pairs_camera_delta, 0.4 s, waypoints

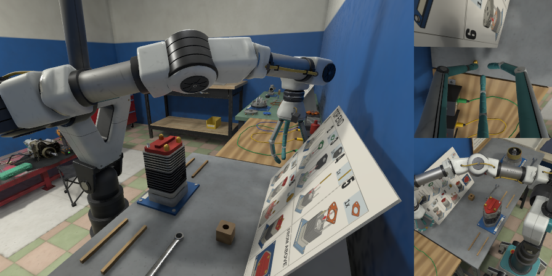R 266 73 720, 0 93 36, -73 -24 63, 28, tips 0 -20 199, 18 10 200, -18 10 200. Camera 392, -2 -93 -36

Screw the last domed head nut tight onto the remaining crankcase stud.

position x=+20 y=+18 z=+0 rotation rx=-0.2 ry=+0.1 rz=-0.5 grip=+1 index index_x=+0 index_y=+0 index_z=+0 middle middle_x=+0 middle_y=+0 middle_z=+0
